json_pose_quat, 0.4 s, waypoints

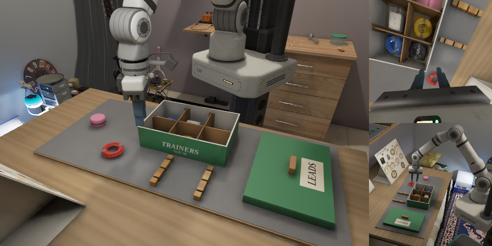R 585 174 115, 3 4 -100, 65 76 5, 31. Camera 858 672 456, -54 -64 -54, -76 65 -1
{"arm": {"position": [0.585, 0.174, 0.115], "rotation": [0.007, 0.349, 0.937, 0.027], "gripper": 0.031}}

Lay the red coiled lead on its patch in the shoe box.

{"arm": {"position": [0.640, 0.118, 0.099], "rotation": [-0.003, 0.466, 0.885, -0.001]}}
